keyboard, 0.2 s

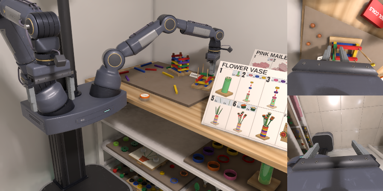R -268 337 746, 0 100 0, -71 0 -70, 110. L 412 510 1560, 0 100 0, -50 0 -87, 28. Base. Camera 1426, 0 39 92, 100 0 0

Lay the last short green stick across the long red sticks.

L> a4 r39 s1 q2
